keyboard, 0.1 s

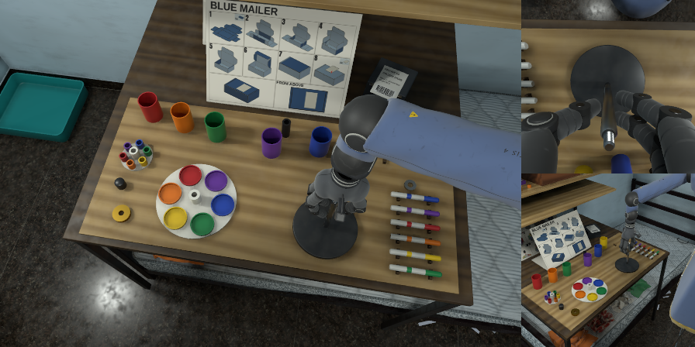R 156 884 345, -1 100 0, -98 -1 21, 17, tips 0 -21 177, 15 19 179, -15 18 178. Base. Camera 1797, -1 90 44, 100 1 0

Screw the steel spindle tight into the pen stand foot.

> a1 q10
